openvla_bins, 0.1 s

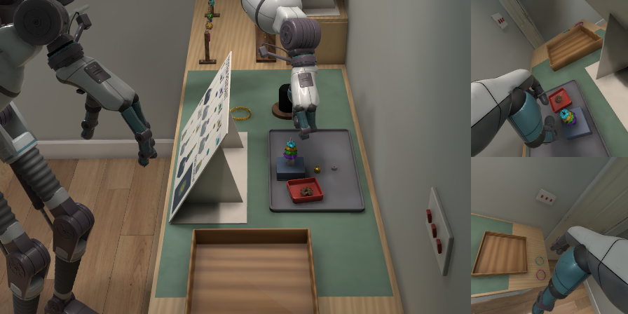R -218 -28 1349, 2 83 56, 85 28 -44, 119, tips 21 -14 152, 30 130 154, 6 130 155. L 170 -64 1900, 3 83 56, -17 -55 82, 15, tips 24 -33 134, 26 -84 136, 9 -54 93. Base. Camera 1150, -2 -83 -56

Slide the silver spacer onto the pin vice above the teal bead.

128 128 128 128 128 128 255 128 128 128 128 128 128 128 128 128 144 133 134 128 128 128 32 128 128 128 128 128 128 128 128 128 128 128 128
